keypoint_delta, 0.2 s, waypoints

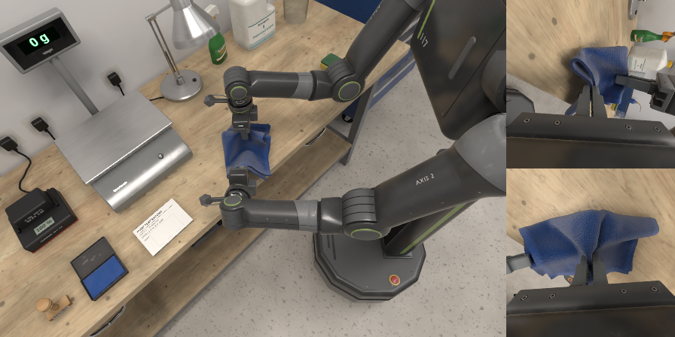R -83 757 584, 0 100 -1, 2 1 100, 7. L -90 776 461, 2 51 86, 1 -86 51, 2. Camera 1743, -7 85 51, 100 8 0

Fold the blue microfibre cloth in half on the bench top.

R498519483502501509501501500 L500513486499511495499502498
